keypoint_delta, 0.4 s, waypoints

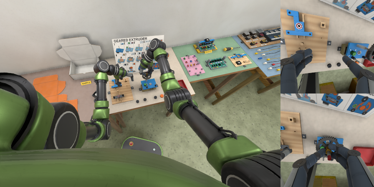R 46 710 518, 4 100 -1, 91 -3 40, 5, tips 0 -11 144, 12 12 146, -12 10 146. L -105 734 464, 24 97 6, 94 -24 23, 79, tips 0 49 146, 12 -47 147, -12 -48 147. Base. Head 13 63. Camera 861, 0 89 45, 100 0 0

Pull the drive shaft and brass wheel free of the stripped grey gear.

R500511500505499504496500500t500505498i500495498m500495498 L500500500505499501497501499t500500500i500500500m500500500 B500500500 E499499
